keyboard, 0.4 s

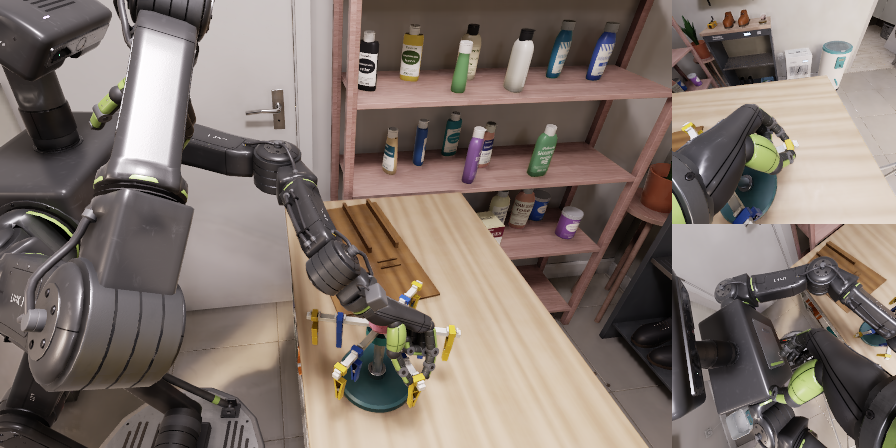R -275 233 523, -82 57 -1, 41 60 69, 49, tips 15 15 124, 21 79 125, 4 79 125, -12 80 122, -27 82 110. L 138 588 408, 17 86 -48, -93 -3 -37, 6, tips 16 -33 124, 16 -63 125, 7 -44 63, -10 -43 56, -22 -42 51. Base. Camera 759, 1 59 81, 100 -2 0

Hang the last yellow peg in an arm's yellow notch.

L> x1 thumb -2 11 3 index -1 -10 3
